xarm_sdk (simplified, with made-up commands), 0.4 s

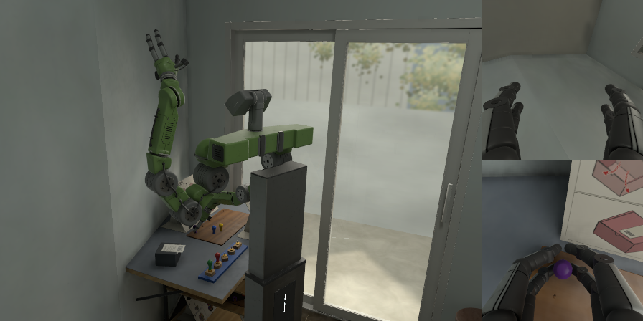R 680 -132 43, 44 35 -83, 63 -78 0, 4, tips 18 -9 146, 18 11 147, -18 14 148, -18 -14 148. L 263 287 1101, 66 -31 68, 26 -76 -60, 126, tips 18 74 147, 18 -74 147, -18 -74 147, -18 74 147. Base. Camera -1061 1103 1099, 70 -66 -28, -68 -73 2
right.set_servo_cartesian([680.0, -132.0, 42.9, 179.9, -34.4, 39.0])
right.set_gripper_position(24)
right.move_thumb(18.3, -8.5, 146.5)
right.move_index(18.4, 11.0, 147.0)
right.move_middle(-18.4, 13.7, 148.3)
right.move_ring(-18.4, -13.9, 148.0)
left.set_servo_cartesian([262.6, 286.5, 1101.3, -41.4, -25.0, -140.8])
left.set_gripper_position(850)
left.move_thumb(18.4, 74.0, 146.6)
left.move_index(18.4, -73.9, 146.6)
left.move_middle(-18.4, -73.9, 146.6)
left.move_ring(-18.4, 74.0, 146.6)
base.move(0.0, 0.0, 0.0)

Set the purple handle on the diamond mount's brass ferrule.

right.set_servo_cartesian([679.6, -132.2, 50.2, 179.9, -34.3, 39.0])
right.set_gripper_position(4)
right.move_thumb(18.2, -8.3, 146.4)
right.move_index(18.4, 8.9, 146.5)
right.move_middle(-18.4, 5.0, 145.8)
right.move_ring(-18.4, -7.1, 146.1)
left.set_servo_cartesian([262.6, 286.5, 1101.3, -41.4, -24.9, -140.8])
left.move_index(18.4, -74.1, 146.5)
left.move_middle(-18.4, -74.1, 146.5)
left.move_ring(-18.4, 74.1, 146.5)
base.move(-0.1, 0.0, 0.0)
